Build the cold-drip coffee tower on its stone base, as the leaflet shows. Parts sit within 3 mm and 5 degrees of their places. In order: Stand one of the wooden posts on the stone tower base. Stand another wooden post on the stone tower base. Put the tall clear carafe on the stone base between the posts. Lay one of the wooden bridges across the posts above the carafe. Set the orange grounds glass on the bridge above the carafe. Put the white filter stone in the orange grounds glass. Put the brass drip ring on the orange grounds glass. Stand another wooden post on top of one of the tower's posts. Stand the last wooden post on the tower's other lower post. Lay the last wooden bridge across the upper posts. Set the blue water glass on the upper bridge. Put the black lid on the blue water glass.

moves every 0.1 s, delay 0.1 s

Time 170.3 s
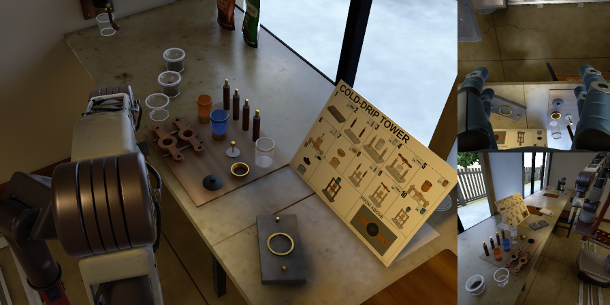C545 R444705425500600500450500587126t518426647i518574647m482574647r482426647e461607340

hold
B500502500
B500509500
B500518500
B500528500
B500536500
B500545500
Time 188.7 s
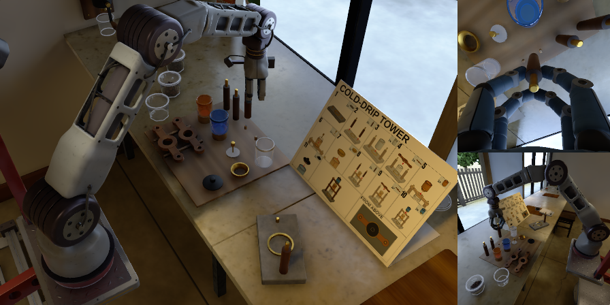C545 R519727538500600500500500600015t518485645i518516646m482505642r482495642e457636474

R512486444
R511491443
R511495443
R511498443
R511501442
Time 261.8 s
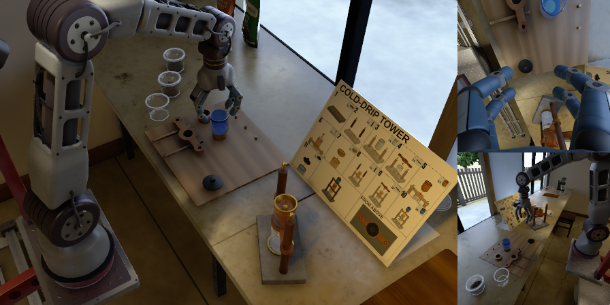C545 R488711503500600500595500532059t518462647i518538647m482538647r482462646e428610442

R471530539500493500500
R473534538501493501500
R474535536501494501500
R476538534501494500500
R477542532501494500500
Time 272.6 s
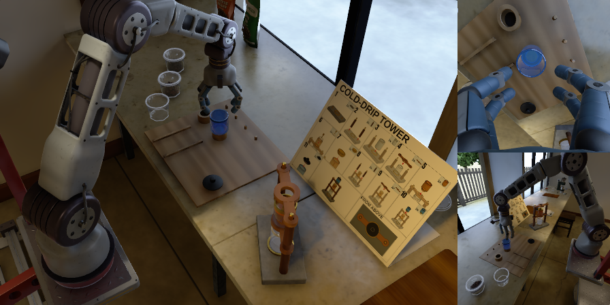C545 R492734534500600499600500500061t518462646i518538647m482538646r482462646e443625470

hold
hold
hold
R500509499
R500518499
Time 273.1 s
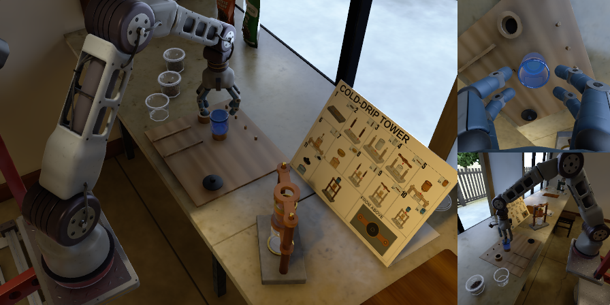C545 R491737537500600500600500500061t518462646i518538647m482538646r482462646e443627472

R501524500
R500521500t500502500i500498500m500498500r500502500
R500516500t500505500i500495500m500495500r500505500
R500508500501500500500t500508500i500491500m500492500r500508500
R500504500t500510500i500489500m500489500r500511500
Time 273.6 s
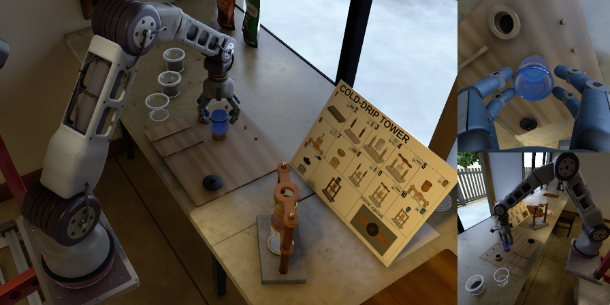C545 R491747537500600500600500500057t518463646i518537647m482537646r482463646e446630476

Rt500502500i500496500m500496500r500504500
Rt500507499i500490498m500489498r500510498
Rt500513496i500481494m500481494r500518495
Rt500517495i500476492m500476492r500523493
Rm500478493
R500498500
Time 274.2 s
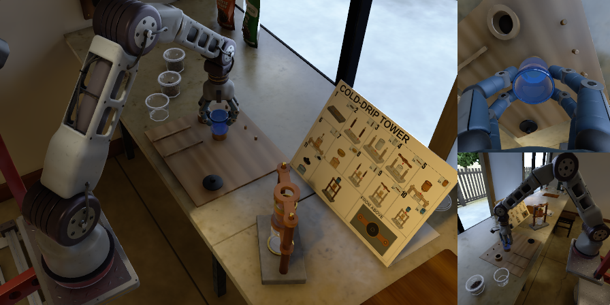C545 R491748537500600501600500500041t518471646i518528646m482528646r482472646e446631476

R500489500
R501478499
R504465491
R507457482
R511455470
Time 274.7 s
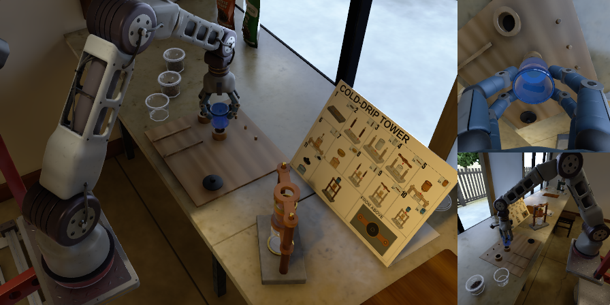C545 R492738534500600501600500500041t518471646i518528646m482528646r482472646e444627472

R515460462
R517464457
R517466455
R518467454
R518469453
